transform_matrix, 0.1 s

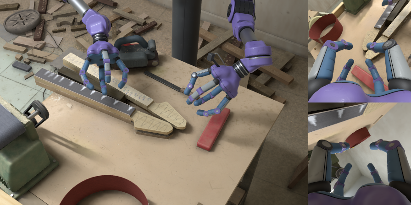R 629 -412 177, 94 6 -35, 33 21 92, 89, tips 0 -54 179, 54 0 178, 0 54 178, -54 0 178. L 754 -95 181, 15 -81 -57, -84 -41 36, 65, tips 0 43 179, 42 0 179, 0 -42 179, -42 0 179. Camera 1640 -306 1185, -67 5 -74, 10 99 -2
right matrix: -0.127 0.326 0.937 0.629 0.975 0.213 0.058 -0.412 -0.181 0.921 -0.345 0.177; gripper: 0.089; thumb: 0.000 -0.054 0.179; index: 0.054 0.000 0.178; middle: 0.000 0.054 0.178; ring: -0.054 0.000 0.178
left matrix: 0.518 -0.842 0.149 0.754 -0.426 -0.405 -0.809 -0.095 0.742 0.355 -0.569 0.181; gripper: 0.065; thumb: 0.000 0.043 0.179; index: 0.042 0.000 0.179; middle: 0.000 -0.042 0.179; ring: -0.042 0.000 0.179

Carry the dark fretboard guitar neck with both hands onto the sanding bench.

right matrix: -0.068 0.404 0.912 0.626 0.991 0.129 0.017 -0.405 -0.111 0.905 -0.410 0.173; thumb: 0.000 -0.055 0.179; index: 0.055 0.000 0.178
left matrix: 0.569 -0.807 0.160 0.755 -0.355 -0.417 -0.837 -0.103 0.741 0.420 -0.524 0.169; gripper: 0.066; thumb: 0.000 0.042 0.179; index: 0.043 0.000 0.179; middle: 0.000 -0.043 0.179; ring: -0.043 0.000 0.179
